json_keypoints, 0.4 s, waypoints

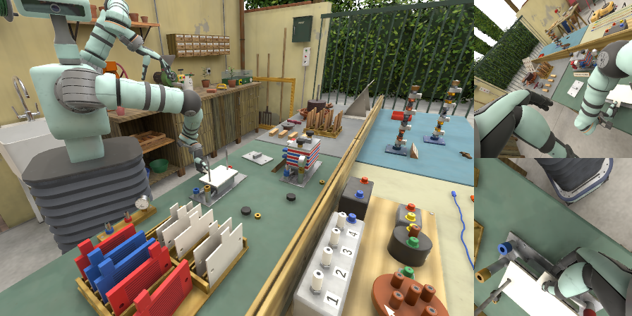R 402 -190 61, 20 -97 -12, -8 10 -99, 0, tips 13 34 104, 18 46 106, 3 46 106. L 283 -46 452, -1 1 -100, -100 -3 1, 81, tips 13 10 103, 18 -89 104, 3 -90 105. Base. Camera 106 -1010 537, 43 79 -44, 87 -49 -3
{"right": {"points": [377.8, -73.3, 75.2, 403.0, -191.0, 71.2, 401.5, -189.0, 51.4], "thumb": [12.8, 34.0, 104.2], "index": [17.8, 46.2, 105.7], "middle": [2.9, 45.8, 106.1]}, "left": {"points": [284.4, -48.0, 572.0, 232.7, -47.7, 452.6, 333.3, -44.9, 451.4], "thumb": [12.7, 10.3, 103.3], "index": [17.8, -89.1, 104.2], "middle": [3.4, -89.6, 105.2]}, "base": [0.0, 0.0, 0.000]}

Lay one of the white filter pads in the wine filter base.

{"right": {"points": [377.4, -71.6, 76.1, 402.7, -189.3, 72.3, 401.1, -187.2, 52.0], "thumb": [12.3, 33.6, 104.2], "index": [17.8, 46.4, 105.8], "middle": [2.9, 45.3, 105.6]}, "left": {"points": [284.9, -48.1, 571.9, 232.8, -47.4, 452.6, 333.4, -44.7, 451.2]}, "base": [-0.5, -0.6, 0.001]}
